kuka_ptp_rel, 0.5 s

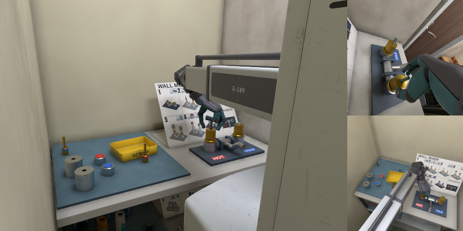R joints 6 87 172 -32 -105 118, 640 -167 121, 0 0 -100, -61 -79 0, 45, tips 15 17 122, 23 78 123, 6 78 123, -8 31 78, -18 32 70. Torso joints 699. Base. Camera -147 353 433, 88 -39 -28, -40 -92 2

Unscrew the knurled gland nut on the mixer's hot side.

PTP_REL {A1 0.00, A2 -1.78, A3 1.7, A4 0.25, A5 1.51, A6 0.98}
GRIP(19.9)
SET_thumb({thumb_x 2.0, thumb_y 22.1, thumb_z -5.5})
SET_index({index_x -0.5, index_y -12.2, index_z -1.3})
SET_middle({middle_x 0.0, middle_y -11.3, middle_z -2.9})
SET_ring({ring_x 0.1, ring_y -0.8, ring_z -3.0})
SET_little({little_x 1.0, little_y -0.8, little_z -3.2})
